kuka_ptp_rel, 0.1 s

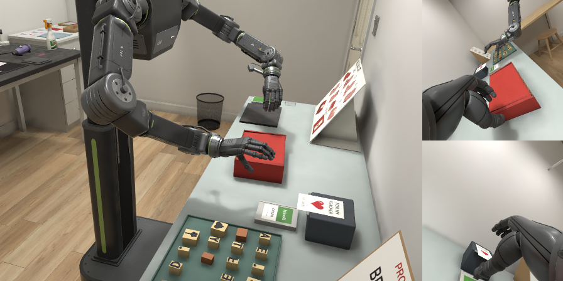R joints 30 59 -84 106 -61 -66 133, 503 -255 935, 79 6 -61, 61 -14 78, 75, tips 13 -5 104, 18 83 105, 3 83 105, -11 84 102, -23 83 88. L joints 46 55 -67 101 -80 44 134, 463 139 949, -2 -20 -98, -30 94 -19, 35, tips 12 -15 105, 18 -64 105, 3 -63 105, -10 -64 102, -23 -65 92. Torso joints 834. Base. Camera 584 -1164 1430, -22 87 -44, 96 26 5

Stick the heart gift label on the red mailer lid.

R: PTP_REL {A1 -0.49, A2 -0.19, A3 0.79, A4 -3.00, A5 -1.97, A6 -1.43, A7 3.27}
R: GRIP(75.0)
L: PTP_REL {A1 2.04, A2 -1.52, A3 -1.25, A4 -0.32, A5 -2.68, A6 2.76, A7 1.15}
L: GRIP(35.3)
